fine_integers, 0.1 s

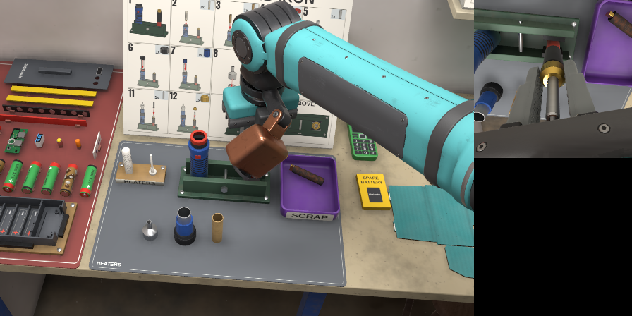R 732 -44 125, 0 0 -100, -37 -93 0, 23. Camera 291 373 814, 49 -42 -77, -60 -80 5
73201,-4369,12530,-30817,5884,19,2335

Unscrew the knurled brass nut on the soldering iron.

73183,-4366,12394,-31031,4628,-3,1433
